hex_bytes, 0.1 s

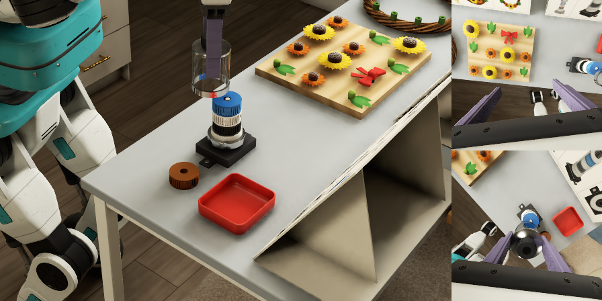R -6 691 1149, -1 100 0, 9 0 -100, 67. L 148 629 1394, 0 100 0, -40 0 -92, 128. Camera 889, 2 61 79, 100 -3 0

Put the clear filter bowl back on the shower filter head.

85581B8478058017B78D0800800800800800800000
